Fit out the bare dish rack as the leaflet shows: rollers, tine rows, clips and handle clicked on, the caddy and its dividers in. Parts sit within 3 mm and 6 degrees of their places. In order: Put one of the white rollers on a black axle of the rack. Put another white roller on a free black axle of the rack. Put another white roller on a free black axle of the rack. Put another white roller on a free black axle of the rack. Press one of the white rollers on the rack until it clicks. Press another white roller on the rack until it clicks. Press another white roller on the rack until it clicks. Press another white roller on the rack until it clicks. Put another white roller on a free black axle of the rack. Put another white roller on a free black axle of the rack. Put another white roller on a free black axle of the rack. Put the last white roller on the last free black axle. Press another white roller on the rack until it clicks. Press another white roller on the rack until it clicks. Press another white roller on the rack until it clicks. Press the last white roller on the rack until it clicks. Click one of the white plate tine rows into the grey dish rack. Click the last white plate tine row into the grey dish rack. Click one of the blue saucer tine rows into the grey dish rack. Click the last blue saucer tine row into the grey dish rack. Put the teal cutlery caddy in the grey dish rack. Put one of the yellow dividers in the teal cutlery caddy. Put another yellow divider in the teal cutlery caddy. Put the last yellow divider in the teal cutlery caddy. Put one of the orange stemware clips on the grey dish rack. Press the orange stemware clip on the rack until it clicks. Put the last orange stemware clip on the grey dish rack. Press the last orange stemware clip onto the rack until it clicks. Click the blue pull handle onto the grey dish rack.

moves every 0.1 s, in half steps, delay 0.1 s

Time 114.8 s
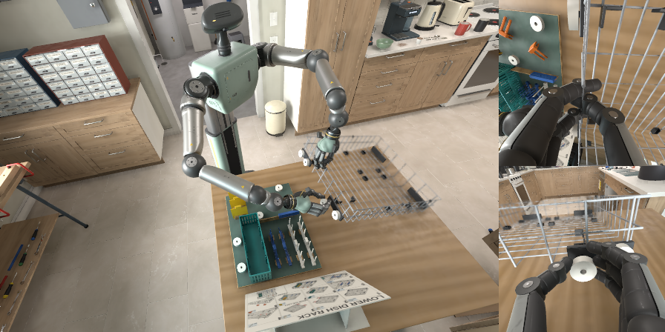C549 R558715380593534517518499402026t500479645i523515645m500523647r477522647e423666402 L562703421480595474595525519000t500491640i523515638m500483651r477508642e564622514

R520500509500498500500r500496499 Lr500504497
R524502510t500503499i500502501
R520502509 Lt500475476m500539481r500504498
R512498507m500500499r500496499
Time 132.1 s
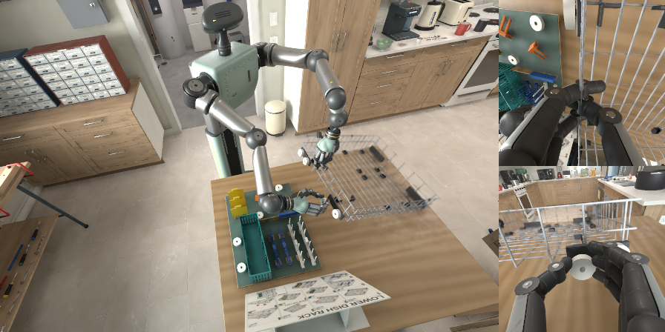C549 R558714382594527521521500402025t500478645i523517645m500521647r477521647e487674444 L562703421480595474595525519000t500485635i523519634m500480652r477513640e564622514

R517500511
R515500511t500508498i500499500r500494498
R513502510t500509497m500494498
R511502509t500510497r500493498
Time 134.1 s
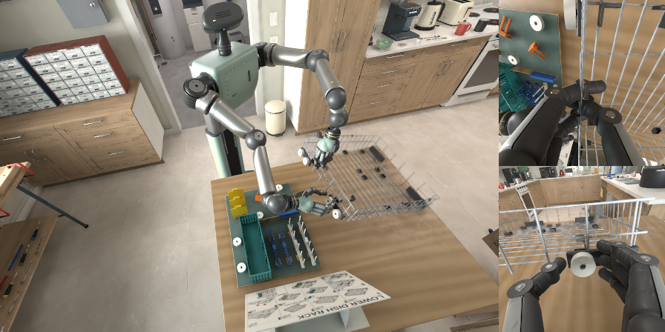C549 R559714382594528521521500402047t500467645i523530646m500532647r477532647e487675444 L562703422480595474595525519000t500485635i523519634m500480652r477513640e564622514

R442478489e513458479 L478538501503500488500
R463484495i500501500e507474488 L472550499502500484500
R484492502e500496496 L473554497503502482500
L473554497503500482500
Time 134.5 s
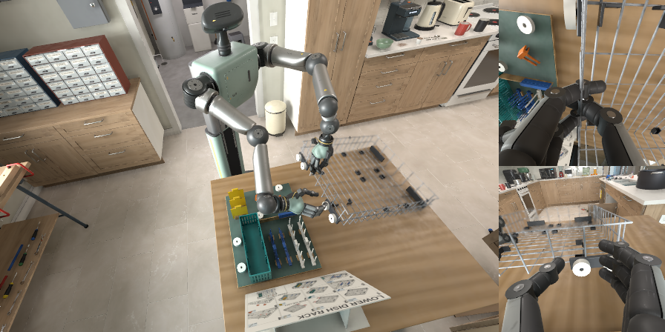C549 R551712380594527521521500402048t500467645i523531646m500532647r477532647e489667442 L557715420490597477597515519000t500486635i523519634m500480652r477513640e561627511

L476554501503500482500
L478546500502500484500t500483486
L482538501501500487500
L488526502501500492500
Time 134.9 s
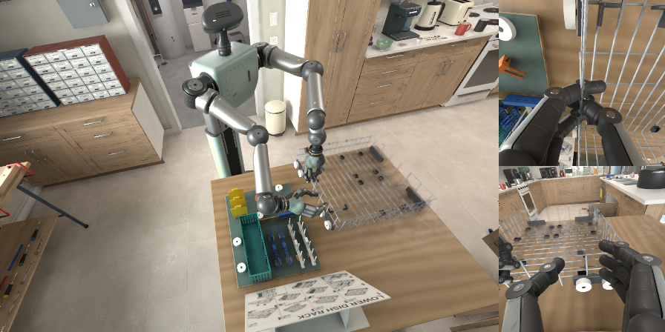C549 R551712380594527521522500402048t500467645i523531646m500532647r477532647e490667442 L554727419501598478598503520000t500486635i523519634m500480652r477513640e557632506

L491520505
L496506505
hold
hold
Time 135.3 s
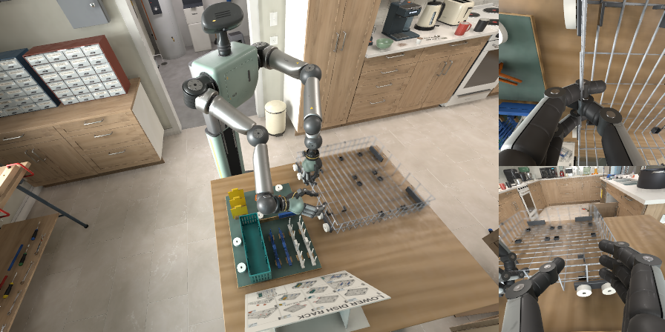C549 R551712380594527521522500402048t500467645i523531646m500532647r477532647e490667442 L553730419503598479598501520000t500485635i523519634m500480652r477513640e555634505

hold
Lt500484485
hold
L502490505
hold
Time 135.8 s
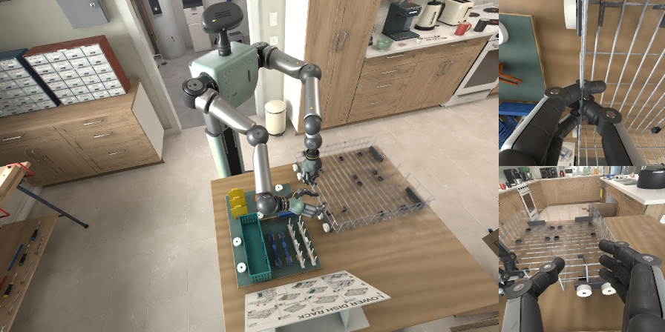C549 R551712380594527521522500402048t500467645i523531646m500532647r477532647e489668442 L553730419503598479598501520000t500486635i523519634m500480652r477513640e556634505

hold
L500494504
Lt500484486
L500498504t500489491i500502499m500523493r500501499
L500496504t500501500i500501500m500501500r500501500
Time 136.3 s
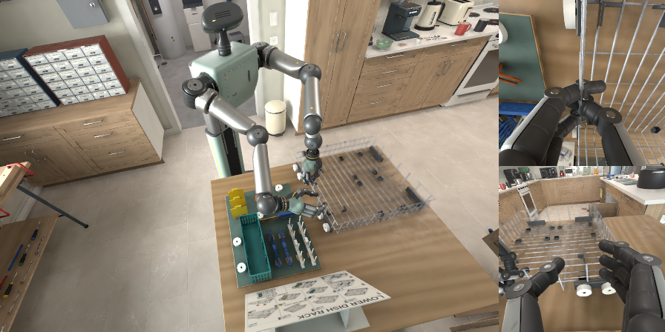C549 R551712380594527521522500402048t500467645i523531646m500532647r477532647e489668442 L553730419503598479598501520000t500485635i523519634m500479653r477512640e555634505

Li500499500m500500499r500499500
Lt500501500m500500499
Lt500501500i500500499m500500499
L498494506t500502501i500499500r500499500
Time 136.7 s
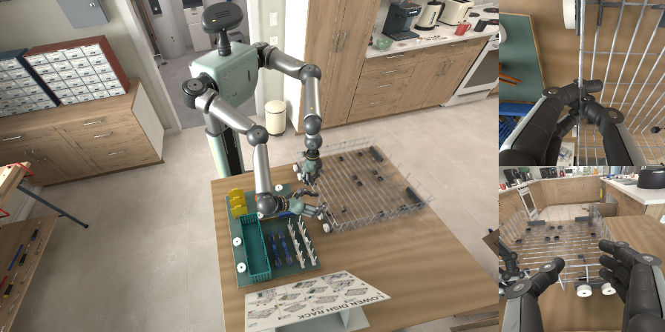C549 R551712380594527521522500402048t500467645i523531646m500532647r477532647e489668442 L553731419503598479598501520000t500487635i523515636m500478652r477509641e555635505

Lt500512506i500487506m500505498r500489503
Lt500524509i500478508m500505496r500481504
Lt500531507i500470508m500503496r500477503
L500492504498500499500t500533502i500467505m500498496r500476500
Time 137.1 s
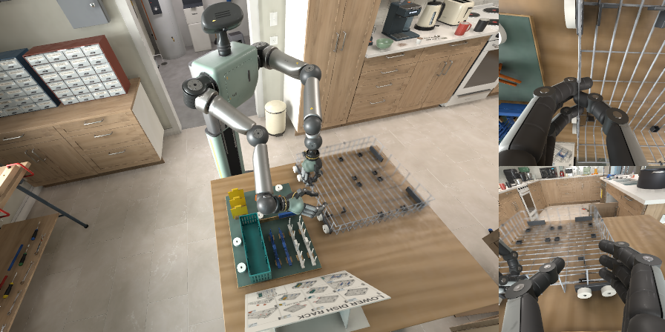C549 R551712380594527521522500402048t500467645i523531646m500532647r477532647e489668442 L553730419503598479598501520006t500507643i523495644m500483649r477490646e555634505

Lt500539505i500499501m500513495r500505498
Lt500525504i500508496m500513494r500510496
L498492504t500526501i500500501m500498500r500499501
L499476502t500483497i500493501m500491502
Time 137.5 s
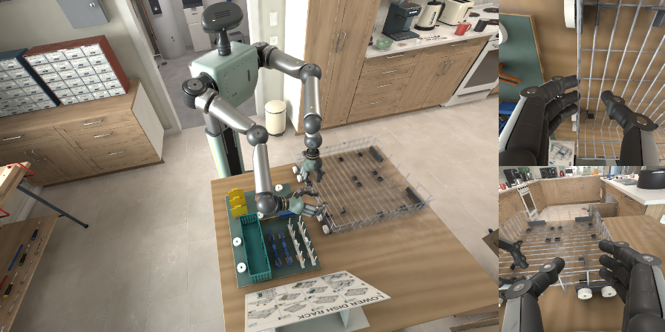C549 R551712380594527521522500402048t500467645i523531646m500532647r477532647e489668442 L553730420503598479598501520034t500542649i523490644m500490644r477488645e556634505

L501456503m500489502r500491502
L500444506m500495501r500496501
L498442506m500499500r500499500
L498446504
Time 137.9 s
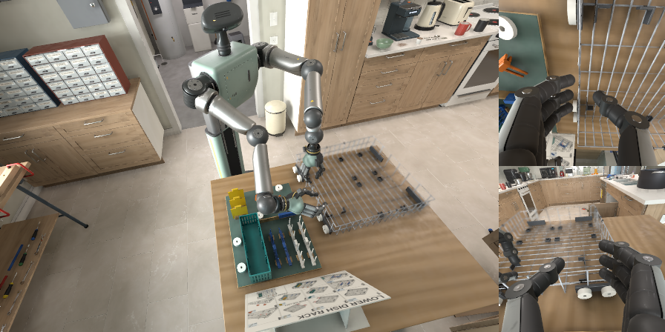C549 R551712380594527521522500402048t500467645i523531646m500532647r477532647e489668442 L553719420504598478598501520024t500522646i523482646m500481646r477481647e557628507

L498462504t500498499m500501500r500501500
L501482503
hold
hold
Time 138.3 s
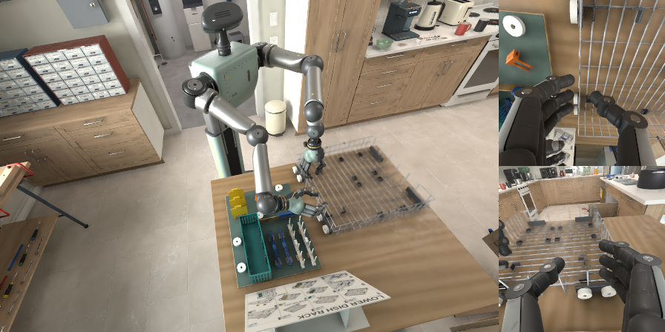C549 R551712380594527521522500402048t500467645i523531646m500532647r477532647e489668442 L553714420503598479598501520021t500520645i523481646m500481646r477481647e557625507

L498498504
hold
R496494500
R493492495501500503500
R490488487501502507500
R486484481500504511500
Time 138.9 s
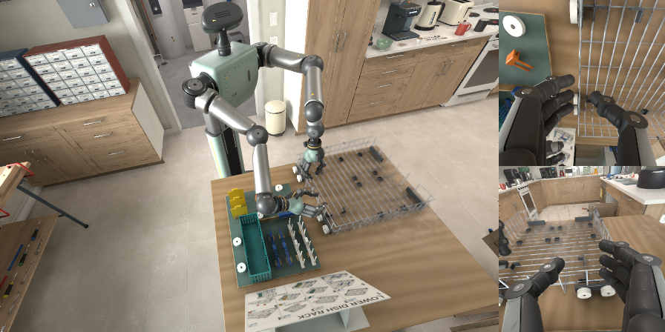C549 R550711379593529521522501402048t500467645i523531646m500532647r477532647e489668441 L553714420503598479598501520021t500520645i523481646m500481646r477482647e557625507

R482480475501504513500e485510485
R480478470501506513500e481512479
R478476465502506516500e482512482
R480472465500508520500e482510482
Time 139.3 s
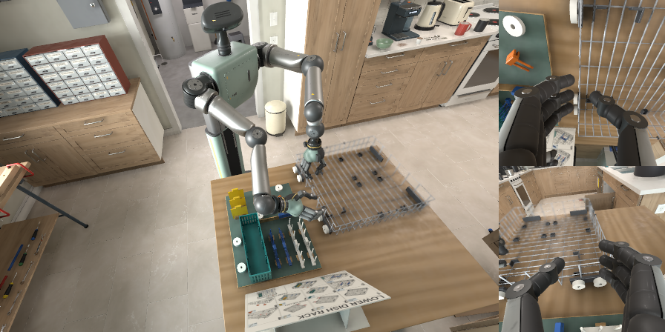C549 R547708372591538518518504402048t500467645i523531646m500532647r477532647e487668438 L553714420503598479598501520021t500520645i523481646m500481646r477482647e557625507

R479466463500510522500e479510478
R479464463501512522500e479510478
R479460463501514524500e477508477
R482462466501514524500e477508477
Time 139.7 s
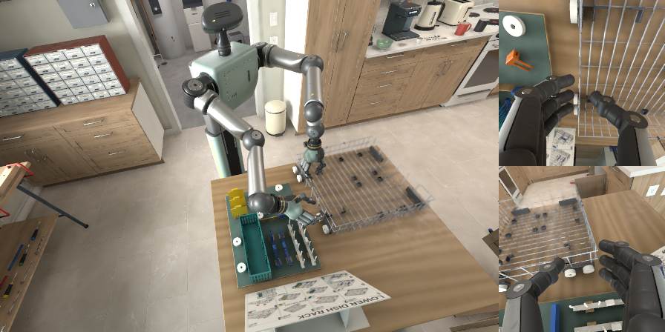C549 R543702362584553511509507401048t500467645i523531646m500532647r477532647e484668434 L553714420503598479598501520021t500520645i523481646m500481646r477482647e557625507

R485462470500516526500e475508477
R486462472497520527500e473510476
R490462476497520527500e473508476
R494468484498520525500e475506477
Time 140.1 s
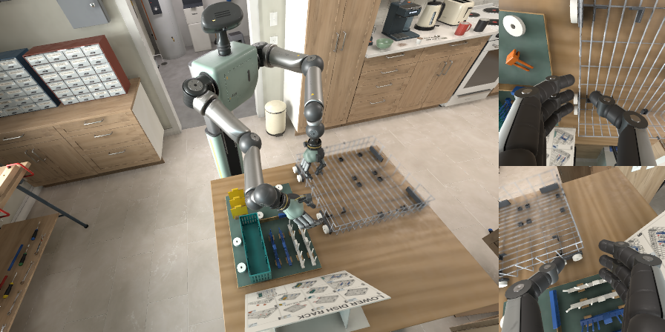C549 R539694354572569500494507400048t500467645i523531646m500532647r477532647e480669430 L553714420503598479598501520021t500520645i523481646m500481646r477482647e557625507

R496470488494522524500e475506477
R499474493495522522500e474508478
R502480496493522521500e476506479
R502486501493524521500e474506478
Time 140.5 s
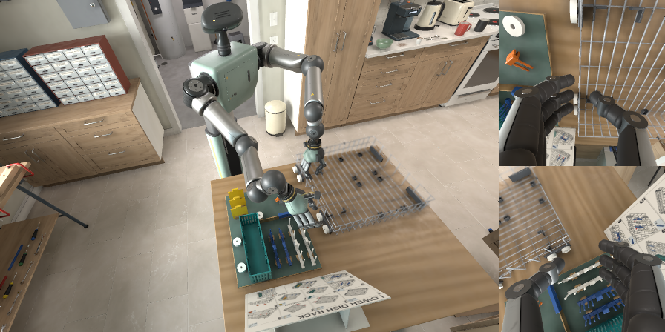C549 R539689351557581488477501403048t500467645i523531646m500532647r477532647e476670426 L553714420503598479598501520021t500520645i523481646m500481646r477482647e557625507

R502494505491522520500e475504481
R503498508492520518500
R504504510491520516500e477504482
R504508510492520514500e478500480
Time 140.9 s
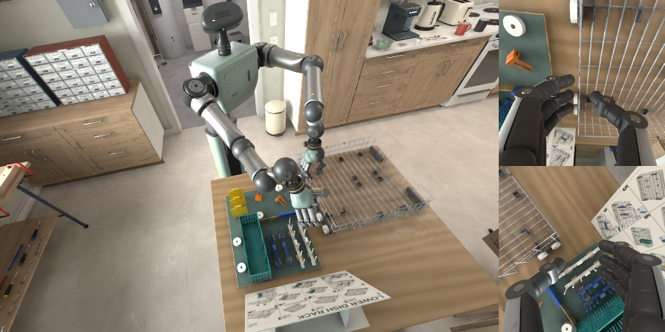C549 R539689350541588474462491408048t500467645i523531646m500532647r477532647e472671424 L553714420503598479598501520021t500520645i523481646m500481646r477482647e557625507

R504512512493518512500e481500483
R504514512491514511500e480502485
R502514512492512510500e483502489
R499514513494512508500e487500490
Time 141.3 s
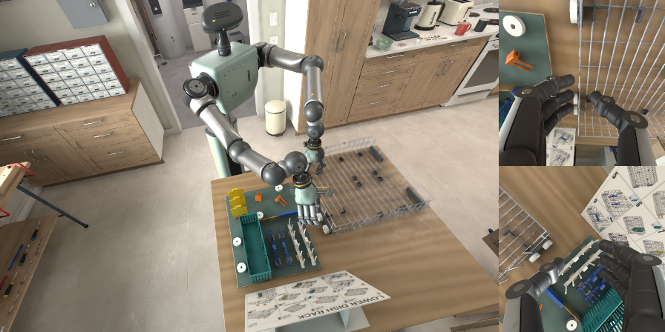C549 R540693351528589463452480415048t500467645i523531646m500532647r477532647e469672422 L553714420503598479598501520021t500520645i523481646m500481646r477482647e557625507

R497512512495510507500e489498491
R498508510496506505500e491496490
R499506508497504503500e493496491
R500502506497504501500
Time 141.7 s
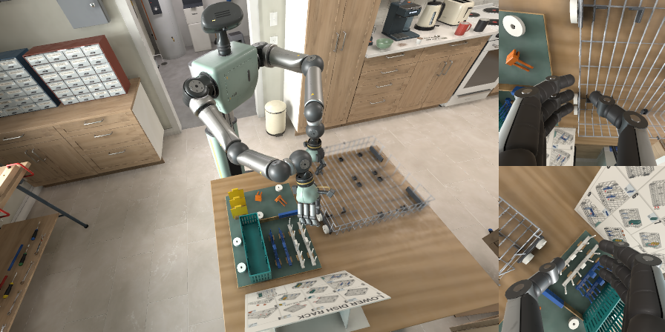C549 R540696353521588459447475419048t500467645i523531646m500532647r477532647e468673421 L553714420503598479598501520021t500520645i523481646m500481646r477482647e557625507

hold
hold
R498496506
hold
R500496506499498502500
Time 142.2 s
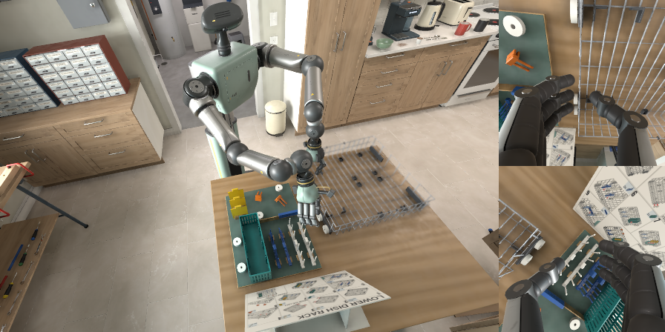C549 R540696353521588458446474420048t500467645i523531646m500532647r477532647e468673421 L553714420503598479598501520021t500520645i523481646m500481646r477482647e557625507

R502492505497496501500
R509482504494492500500
R514472502491488501500
R521462502488482502500
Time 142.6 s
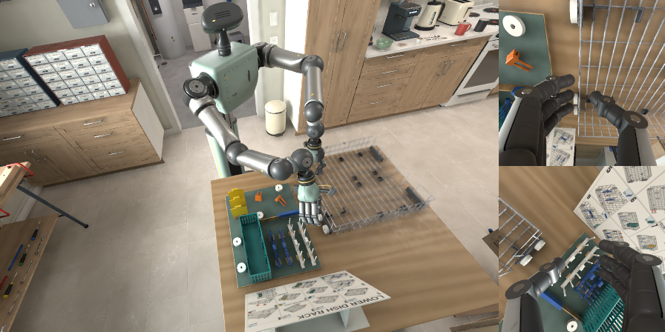C549 R541694353522587456450471418048t500467645i523531646m500532647r477532647e467673421 L553714420503598479598501520021t500520645i523481646m500481646r477482647e557625507

R526458505485478500500
R531452504481472503500
R533446505479468504500e489462474
R535444510476464505500e486458470
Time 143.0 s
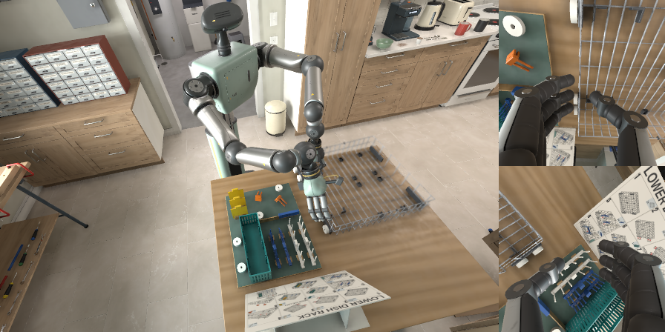C549 R548685352529582450466460415048t500467645i523531646m500532647r477532647e467668418 L553714420503598479598501520021t500520645i523481646m500481646r477482647e557625507

R536446513475460509500e485458470
R534450517473456513500e486456472
R532456518472454514500e483454473
R526466520473454517500e482454475
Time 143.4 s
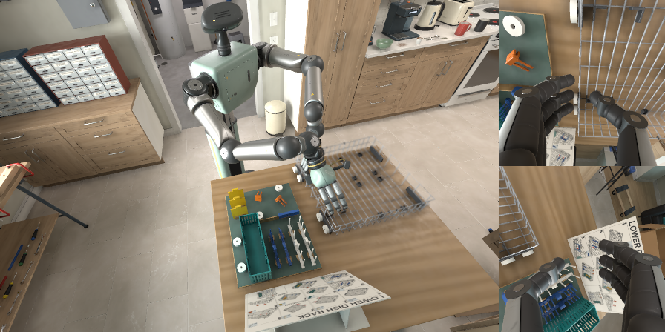C549 R557673354541573445500440420048t500467645i523531646m500532647r477532647e463658410 L553714420503598479598501520021t500520645i523481646m500481646r477482647e557625507

R519476521474452521500e479450474
R511488520476450527500e480452476
R499500517477450529500e475452477
R488512514479452530500e474452480
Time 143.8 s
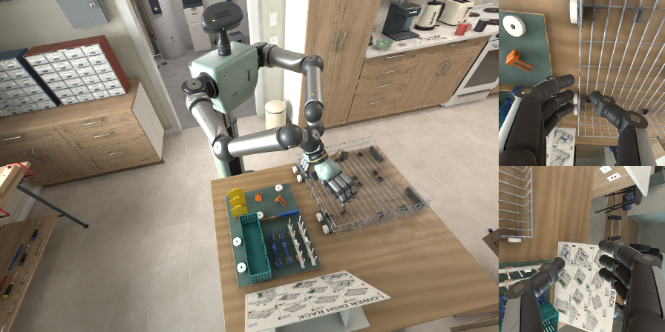C549 R560671357547571448539430440048t500467645i523531646m500532647r477532647e458647405 L553714420503598479598501520021t500520645i523481646m500481646r477482647e557625507

R475524509482454534500e473452482
R464534504486456538500e473452482
R449542498491460537500e468456482
R435548494493462536500e463458485
